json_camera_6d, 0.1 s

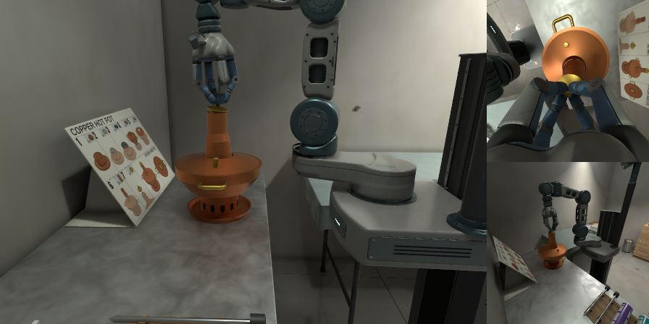R -66 -172 843, 11 96 27, -42 -20 88, 11, tips 0 -14 157, 14 0 157, 0 16 157, -15 0 157. Base. Camera 1223, 0 -96 -28
{"arm": {"position": [-0.066, -0.172, 0.843], "rotation": [-0.900, 0.207, -0.383, -0.423, -0.203, 0.883], "gripper": 0.011, "thumb": [0.000, -0.014, 0.157], "index": [0.014, 0.000, 0.157], "middle": [0.000, 0.016, 0.157], "ring": [-0.015, 0.000, 0.157]}, "base": [0.000, 0.000, 0.000]}

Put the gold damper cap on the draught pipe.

{"arm": {"position": [-0.069, -0.169, 0.844], "rotation": [-0.892, 0.257, -0.372, -0.416, -0.146, 0.897], "gripper": 0.000, "thumb": [0.000, -0.006, 0.153], "index": [0.003, 0.000, 0.151], "middle": [-0.002, 0.002, 0.150], "ring": [-0.002, 0.000, 0.151]}, "base": [0.000, 0.000, 0.000]}
